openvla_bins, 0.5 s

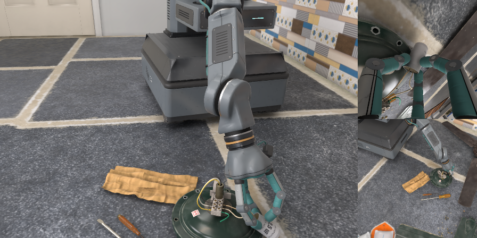R 167 199 614, 27 96 0, 23 -7 -97, 23, tips 0 -23 146, 11 7 142, -19 13 145. Camera 527, 1 -89 -45

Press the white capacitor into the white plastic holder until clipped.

127 124 127 129 127 130 13 128 126 130 132 131 132 124 128 130
